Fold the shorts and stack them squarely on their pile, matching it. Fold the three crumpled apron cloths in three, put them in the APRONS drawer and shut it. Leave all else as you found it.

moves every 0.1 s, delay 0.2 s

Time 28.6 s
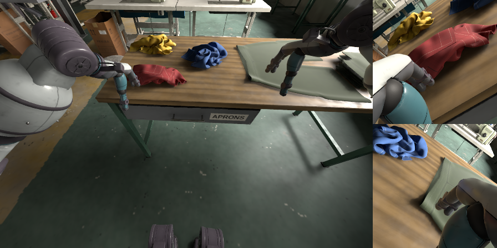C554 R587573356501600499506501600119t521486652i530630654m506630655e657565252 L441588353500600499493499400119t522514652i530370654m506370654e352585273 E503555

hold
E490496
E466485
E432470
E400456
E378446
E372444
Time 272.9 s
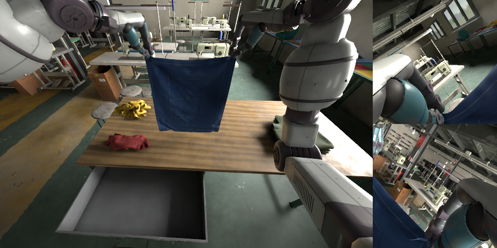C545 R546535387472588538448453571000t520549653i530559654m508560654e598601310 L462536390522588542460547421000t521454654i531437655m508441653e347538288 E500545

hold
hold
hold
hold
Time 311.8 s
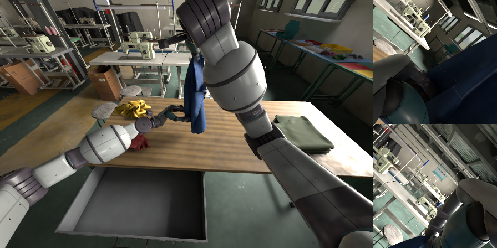C545 R509536388519582554488447584000t522543653i531561654m505560653e573593323 L499619389598517497497500400040t521472653i530412654m506412655e366603283 E500545

hold
hold
hold
hold
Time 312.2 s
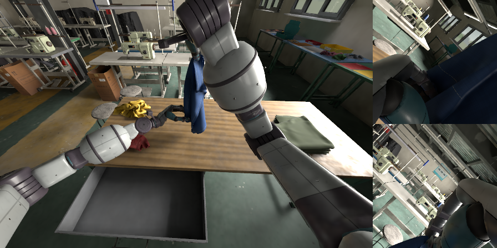C545 R509536388519582554488447584000t522543653i531561654m505560653e573593323 L499619389598517497497500400040t521472653i530412654m506412655e366603283 E500545

hold
hold
hold
hold
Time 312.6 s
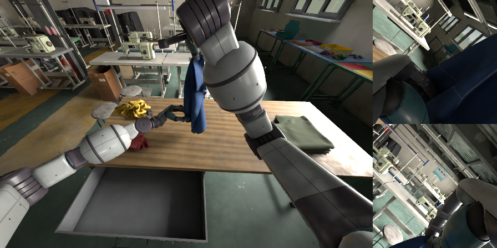C545 R509536388519582554488447584000t522543653i531561654m505560653e573593323 L499619389598517497497500400040t521472653i530412654m506412655e366603283 E500545

hold
hold
hold
hold
hold
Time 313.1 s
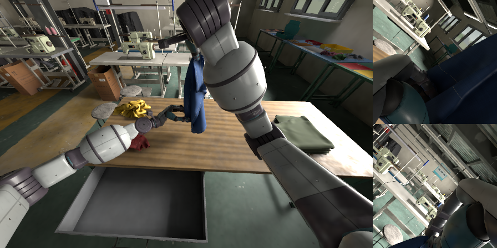C545 R509536388519582554488447584000t522543653i531561654m505560653e573593323 L499619389598517497497500400040t521472653i530412654m506412655e366603283 E500545

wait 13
L499499500m500501499
L497499500t500497500i500504500m500505499
L496499500t500496500m500505500
L496500500t500496500i500504500m500504500
Lt500497500i500504500m500504500
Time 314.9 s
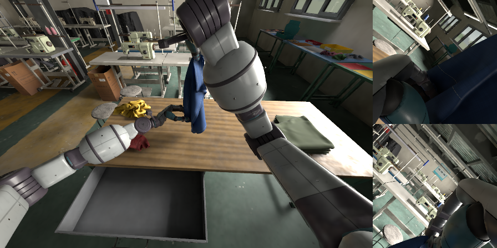C545 R509536388519582554488447584000t522543653i531561654m505560653e573593323 L499619389598517497497500400036t521471653i530414654m506414654e366603283 E500545

Lt500497500i500504500m500505500
Lt500497500i500504500
Lt500496500i500505500m500504500
Lm500505500
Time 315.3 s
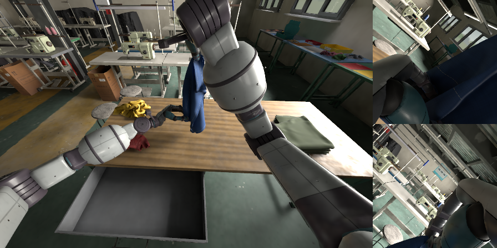C545 R509536388519582554488447584000t522543653i531561654m505560653e574593323 L498618389598517497497500400027t522467653i530419654m506420654e366604282 E500545

Lt500496500i500505500m500505500
Lt500496500i500505500m500505500
Lt500496500i500505500m500505500
Lt500496500i500505500m500505500
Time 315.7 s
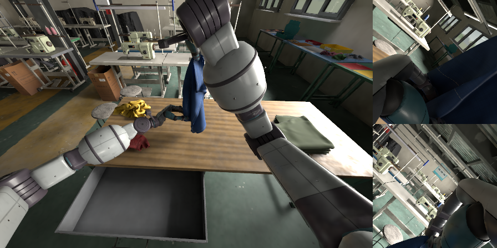C545 R509536388519582554488447584000t522543653i531561654m505560653e574593323 L498618389598517497497500400017t522463653i530424655m506426654e366604282 E500545

Lt500496500i500505500m500505500
Lt500496500i500505500m500505500
Lt499496500i500505500m500505500
Lt499496500i500506500m500505500
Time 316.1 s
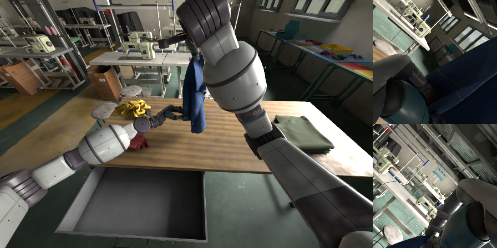C545 R509536388519582554488447584000t522543653i531561654m505560653e573593323 L498619389598517497497500400006t522458653i530431655m506432655e366604282 E500545

Lt500496500i500506500m500505500
Lt500495500i500506499m500504500
Lt500493500
Lt501490497i500508497m500504498
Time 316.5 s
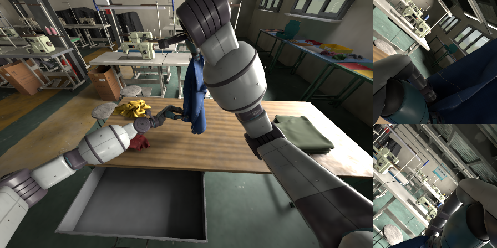C545 R509536388519582554488447584000t522543653i531561654m505560653e573593323 L498619389598517497497500400000t521456654i530435656m506437655e366604282 E500545

Lt502475491i499517493m501509495
Lt504462483i498526488m501514492
R501501500 L497500500501500502500t505459481i497527487m501515492
R504504500499500501500 L493501500502501504500
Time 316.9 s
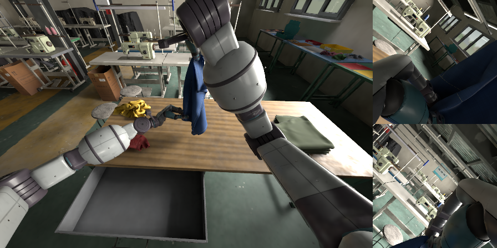C545 R509536388519582554488447584000t522543653i531561654m505560653e573593323 L498618389598517497497500400000t522455654i531437655m506438655e366604282 E500545

R508507499498499502500 L488500500502501508500
R511510499498499502500 L483500500503501510500
R513511499498499502500 L479499501504501512500
R514514500498499502500 L477503500504501514500
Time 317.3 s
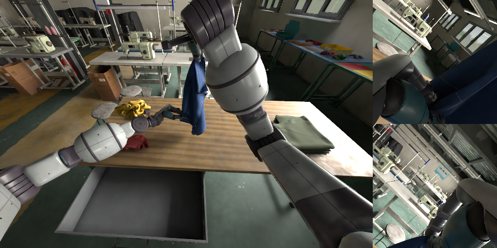C545 R511539388517583553488448585000t522543653i531561654m505560653e575595322 L494619389597525497497502400000t523454654i530436655m508440655e363599283 E500545

R515514500498498502500 L474497502505501515500
R515513500497498502500 L474495501504501516500
R514514500497498502500 L476494500504501516500
R514513500497499502500 L476489501505501516500
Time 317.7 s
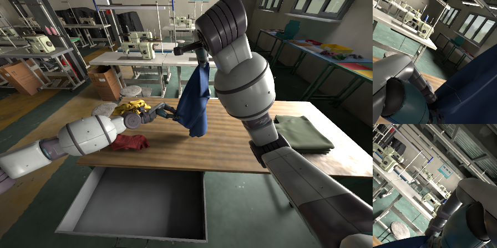C545 R517544388513585551488451586000t522543653i531561654m505560653e579600318 L484620389590543498494508401000t523454654i530436655m508440655e356585284 E500545

R514514500497499502500 L476488500505500516500
R514513500498499503500 L477484500505500515500
R514513500498499502500 L478483500505500515500
R514513500497499502500 L480480500505500515500m499512493
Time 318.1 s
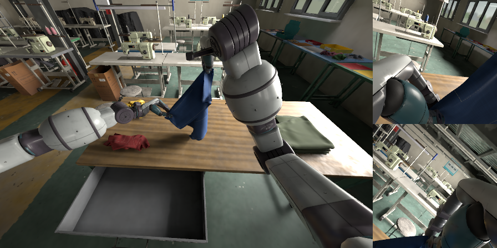C545 R522550387510587547488454588000t522543653i531561654m505560653e583605313 L474616390578562501491513401000t523454654i530436655m508440655e350576282 E500545

R513512500497499502500 L482477500505499515500
R513513500497499502500 L484476499505499515500
R514513500498499502500 L486475499505499515500
R514513500498499502500 L488473499506498515500
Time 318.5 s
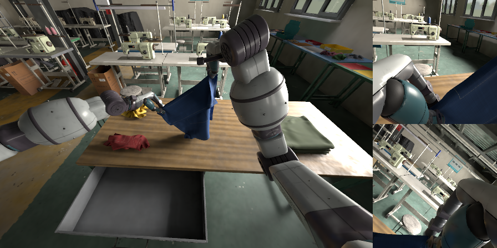C545 R528555387506589544488457589000t522543653i531561654m505560653e587609309 L466608390564577507488519402000t523453654i530436655m507440654e346569280 E500545

R514513499497499502500 L492472498506498515500e498482504
R514514500497498502500 L495471499506498515500
R515514500497499503500 L498470499505498515500
R515515500497499503500e512508486 L502470499505498515500
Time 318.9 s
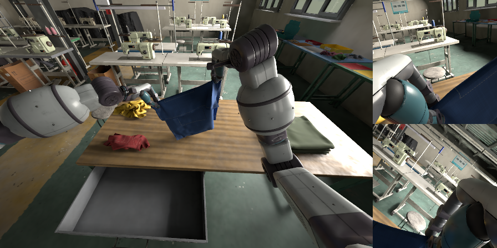C545 R533561387503591541487460591000t522543653i531561654m505560653e590613304 L460598390546587515486524404000t523453654i530436655m507440654e345563280 E500545

R516514500497499503500 L505469499506498515500
R516515500497499502500 L508469498507498514500
R515515500497499502500 L509472497506498513500
R514513500498499502500 L509474498506498512500
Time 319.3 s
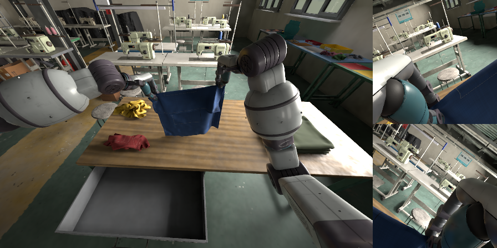C545 R539567387498593537487463592000t522543653i531561654m505560653e595617299 L460586390527593524483529406000t523453654i530436655m507440654e347557285 E500545

R512510500498499502500 L508479499505498510500
R509509500 L507484499503498508500
R505505500499500501500 L504490500502499505500e506491509
R502502500
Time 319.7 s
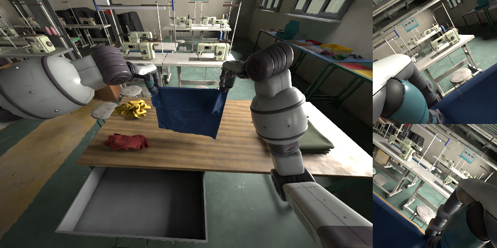C545 R544572387495594534487466593000t522543653i531561654m505561653e598620294 L463576389512594532481534408000t523453654i531436655m507440654e351554292 E500545

L499499500500500501500
hold
hold
hold
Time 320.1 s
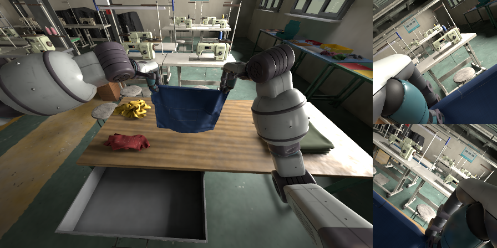C545 R545573387495594534487466593000t522543653i531561654m505561653e599621292 L464574389508594533480534408000t523453654i531436655m507440654e353551294 E500545

hold
hold
hold
hold
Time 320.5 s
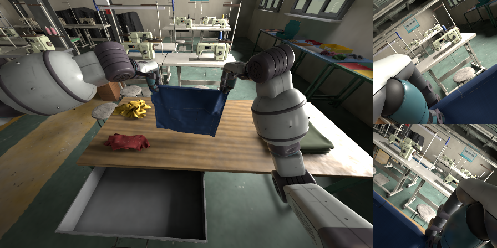C545 R545573387495594534487466593000t522543653i531561654m505561653e598621292 L464574389508594533480534408000t523453654i531436655m507440654e353551294 E500545

hold
hold
hold
hold
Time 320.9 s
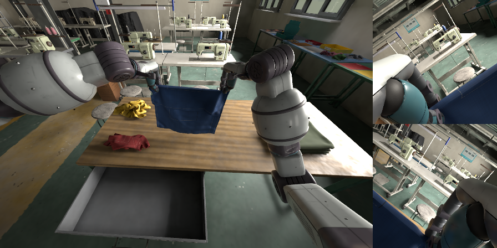C545 R545573387495594534487466593000t522543653i531561654m505561653e599621292 L464574389508594533480534408000t523453654i531436655m507440654e353551294 E500545

hold
hold
hold
hold
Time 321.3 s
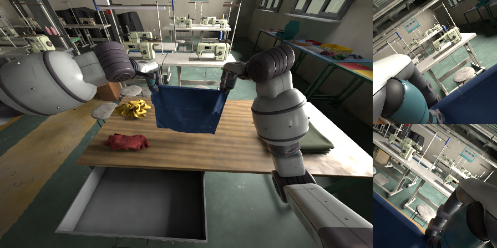C545 R545573387495594534487466593000t522543653i531561654m505561653e599621292 L464574389508594533480534408000t523453654i531436655m507440654e353551295 E500545

hold
hold
hold
hold
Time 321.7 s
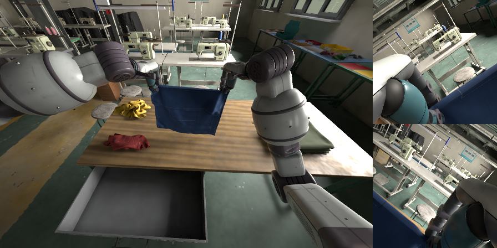C545 R545573387495594534487466593000t522543653i531561654m505561653e599621292 L464574389508594533480534408000t523453654i531436655m507440654e353551295 E500545

hold
hold
hold
hold
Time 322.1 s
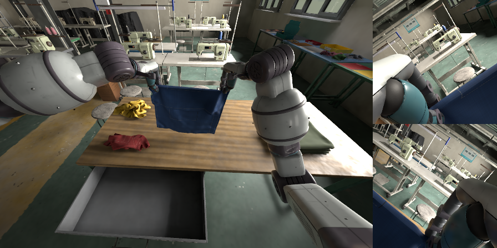C545 R545573387495594534487466593000t522543653i531561654m505561653e599621292 L464574389508594533480534408000t523453654i531436655m507440654e353551294 E500545

hold
hold
hold
hold
hold
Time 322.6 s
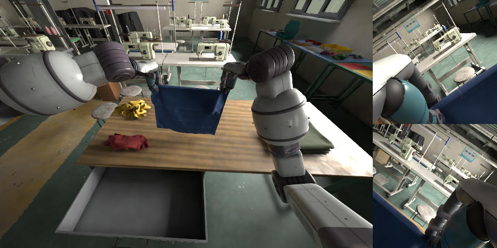C545 R545573387495594534487466593000t522543653i531561654m505561653e599621292 L464574389508594533480534408000t523453654i531436655m507440654e353551295 E500545

hold
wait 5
R501500495 L500501495500499500500
R501500490 L500504489
R500499485500501499500 L500507485500498500500
